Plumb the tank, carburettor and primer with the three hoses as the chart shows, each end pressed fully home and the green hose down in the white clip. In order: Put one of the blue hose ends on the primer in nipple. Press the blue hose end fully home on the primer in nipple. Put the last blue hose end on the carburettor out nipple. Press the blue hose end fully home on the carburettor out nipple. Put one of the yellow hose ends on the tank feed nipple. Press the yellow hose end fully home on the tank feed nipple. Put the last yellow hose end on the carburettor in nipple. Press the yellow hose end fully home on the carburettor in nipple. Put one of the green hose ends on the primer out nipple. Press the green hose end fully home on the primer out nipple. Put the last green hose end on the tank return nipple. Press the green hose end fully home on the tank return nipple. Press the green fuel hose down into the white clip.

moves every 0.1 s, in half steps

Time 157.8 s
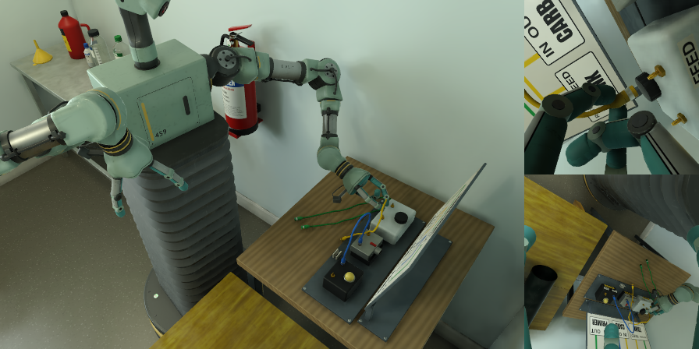C544 R431654407508596526562475574142t500418647i571541647m429541647e359614378 L586743465566528430480596520017t500471602i510501645m489501645e544678558

L506506491
hold
hold
hold
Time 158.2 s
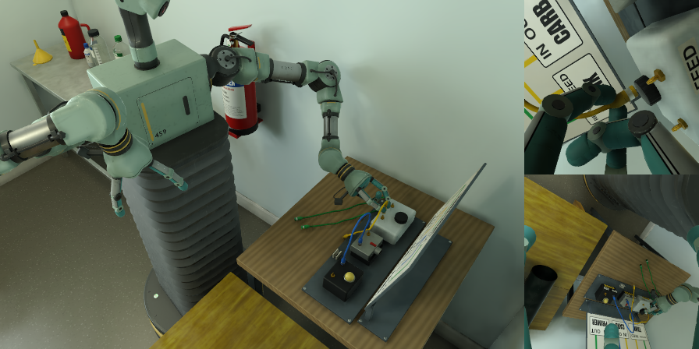C544 R430654407508596526562475574142t500418647i571541647m429541647e359614378 L587744464566528430480596520017t500471602i510501645m489501645e544679557

hold
hold
hold
L496496499
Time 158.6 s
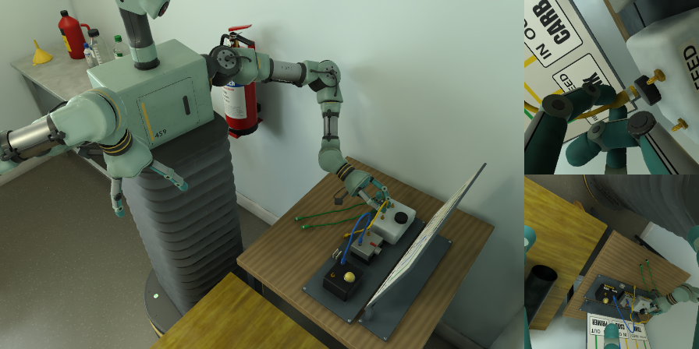C544 R430654407508596526562475574142t500418647i571541647m429541647e359614378 L587744464566528430480596520017t500471602i510501645m489501645e544679557

hold
hold
hold
hold
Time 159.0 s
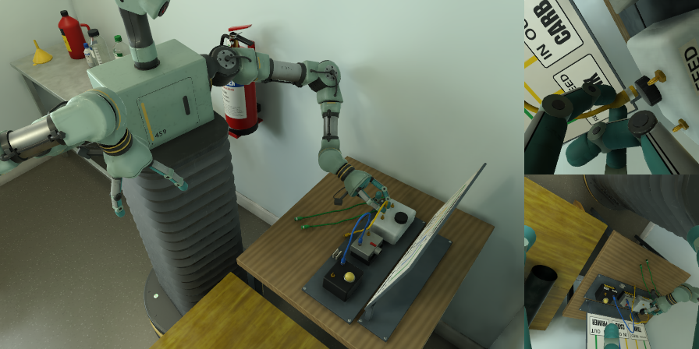C544 R430654407508596526562475574142t500418647i571541647m429541647e359614378 L587744464566528430480596520017t500471602i510501645m489501645e544679557

hold
hold
hold
hold
L498500501499500498500
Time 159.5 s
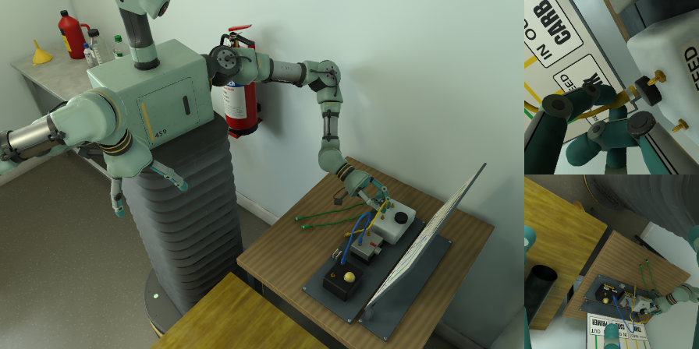C544 R430654407508596526562475574142t500418647i571541647m429541647e359614378 L587744464566528430480596520017t500471602i510501645m489501645e544679557

L497502503
L497508503497500497500
L498510506495500497500
L499512504
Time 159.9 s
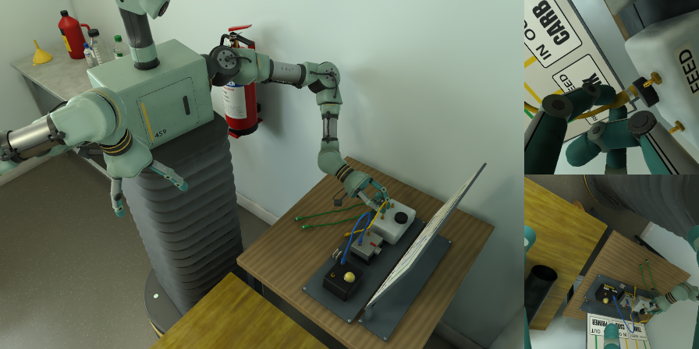C544 R430654407508596526562475574142t500418647i571541647m429541647e359614378 L587745464566526429481597518017t500471602i510501645m489501645e544681556

L499510504
L498510501
L498510501
L498508499
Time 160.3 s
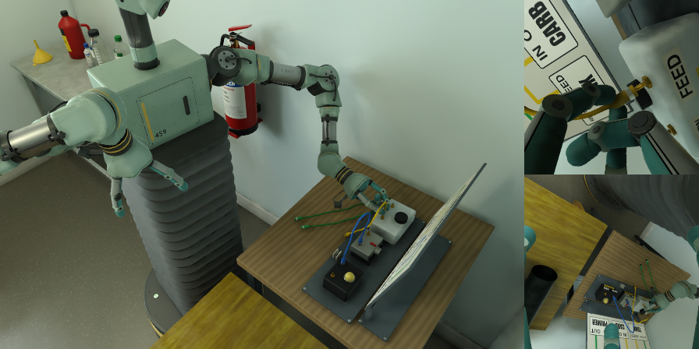C544 R430654407508596526562475574142t500418647i571541647m429541647e359614378 L587747464566525429482597517017t500471602i510501645m489501645e543682555

L498508501
L498508501
L497508503
hold
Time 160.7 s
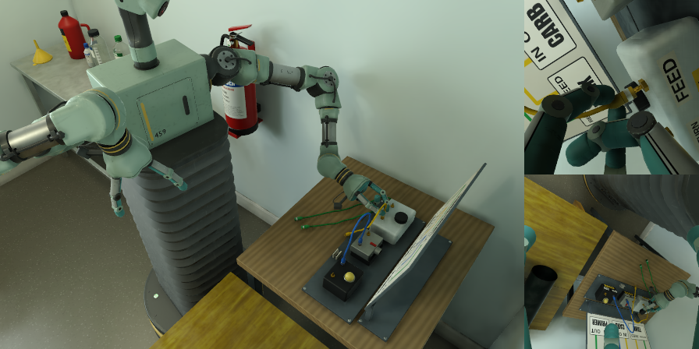C544 R430654407508596526562475574142t500418647i571541647m429541647e359614378 L587748464566524429483597517017t500471602i510500645m489500645e543683555

L497506503
hold
hold
L497508503
L497512503
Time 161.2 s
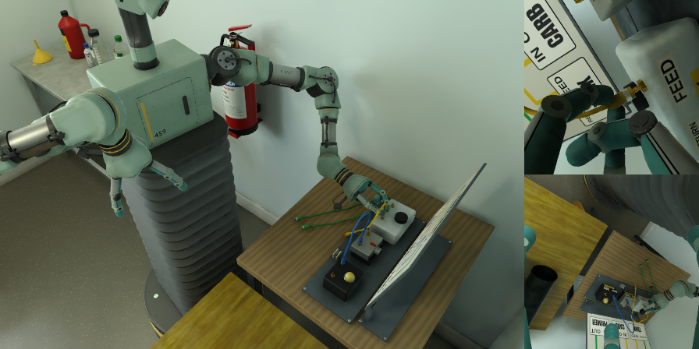C544 R430654407508596526562475574142t500418647i571541647m429541647e359614378 L587749464566524429483597517017t500471602i511499646m490499646e543684555

L497514503
L497514505
hold
hold
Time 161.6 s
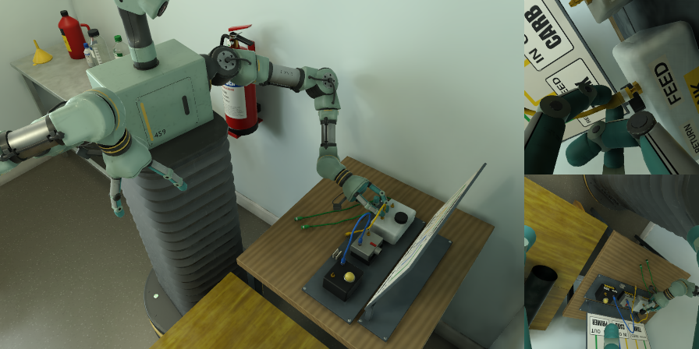C544 R430654407508596526562475574142t500418647i571541647m429541647e359614378 L586750465566524429483597516018t500471602i511498646m490498646e543684555

L497508503
hold
hold
Li511493499m489494499
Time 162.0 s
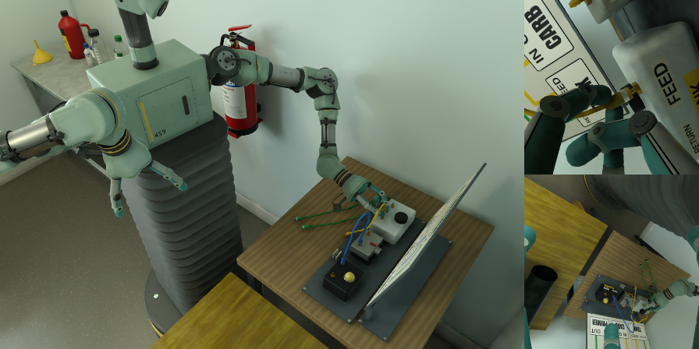C544 R430654407508596526562475574142t500418647i571541647m429541647e359614378 L586750465566524429483597516018t500471602i511497646m490497646e543685555

Li513493498m487493498
Li513493498m486494498
Li511494500m488493500
Li501497502m497497502
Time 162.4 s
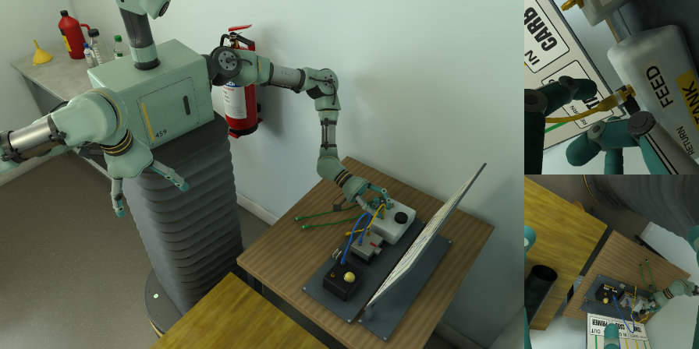C544 R431654407507596526562475574142t500418647i571541647m429541647e359614378 L586751465566525429482597517039t500471602i525489645m476489644e543685555

Li497499502m502499502
Li495500501m505500502
hold
Li498500500
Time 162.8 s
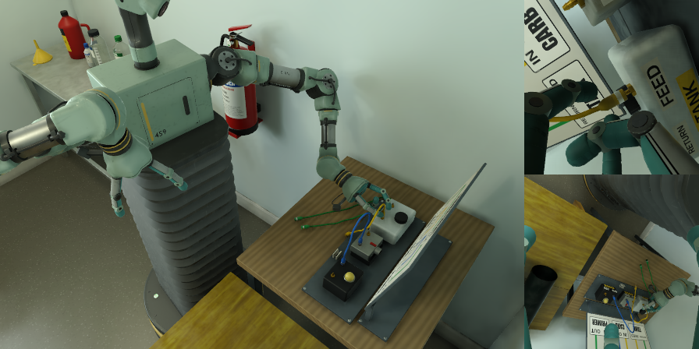C544 R430654407508596526562475574142t500418647i571541647m429541647e359614378 L586751465566525429482597517035t500471602i521488646m480489647e543685555

hold
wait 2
L498494501505500503500
L496492501510500509500
L496488501517500515500
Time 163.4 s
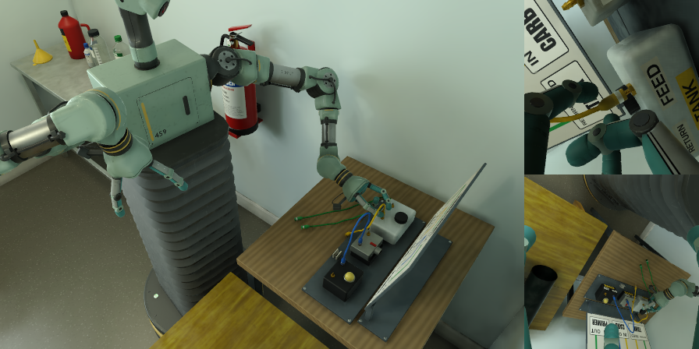C544 R430654407508596526562475574142t500418647i571541647m429541647e359614378 L586751465566528430480596519034t500471602i520489646m480489647e543684555

L494486500522502518500
L495484503522502518500
L493488502519502515500
hold
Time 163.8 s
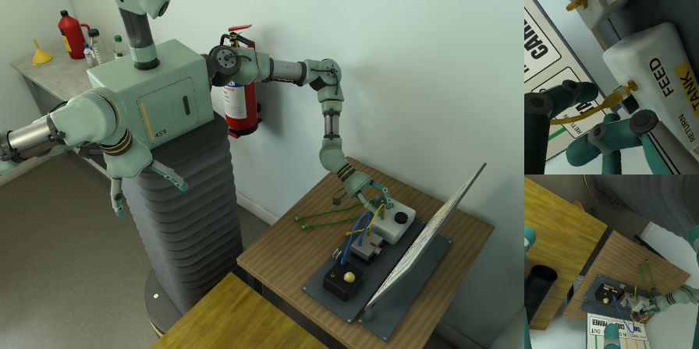C544 R430654407508596526562475574142t500418647i571541647m429541647e359614378 L586750465562542434471591531034t500471602i520488646m480489647e545677557

hold
L498496501502500501500
hold
hold
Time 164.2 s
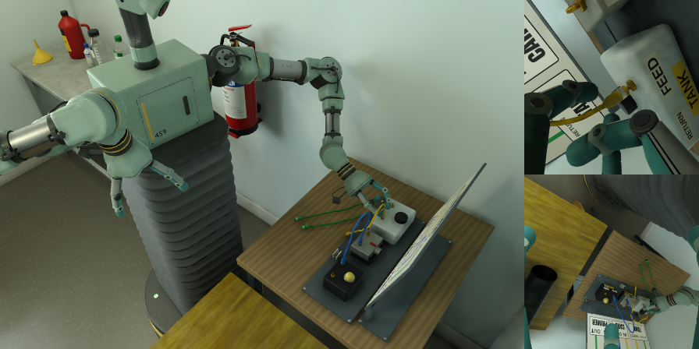C544 R430654407508596526562475574142t500418647i571541647m429541647e359614378 L585749465561545435469589533034t500471602i520488646m480489647e545676557

Li492505500m508505500
Li481511495m520511494
Li480511493m519511493
Li486508494
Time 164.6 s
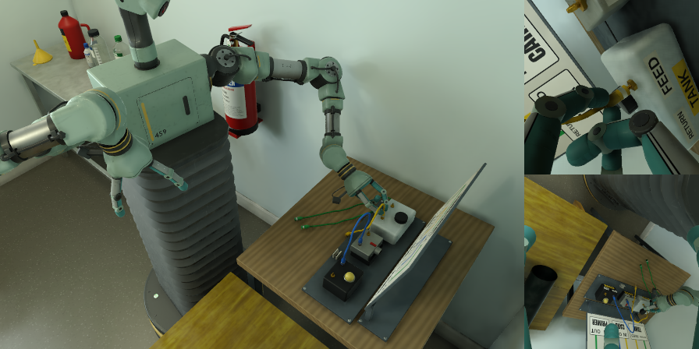C544 R430654407508596526562475574142t500418647i571541647m429541647e359614378 L585749465561545434470589533017t500471602i510496645m491496645e545676557

Li481509489m518509489
Li480509489m521509488
Li480508489
Li481506489m520506488
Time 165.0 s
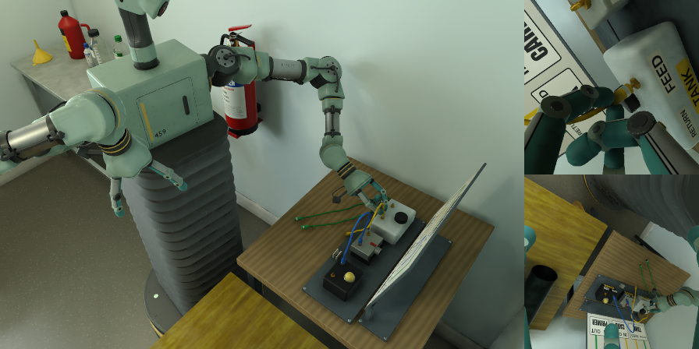C544 R430654407508596526562475574142t500418647i571541647m429541647e359614378 L585748465561544434470590533015t500471602i509499645m491499645e545676557

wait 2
L499504502498500506500
L499506502495500509500
L501510504493500511500
L501514504491500510500
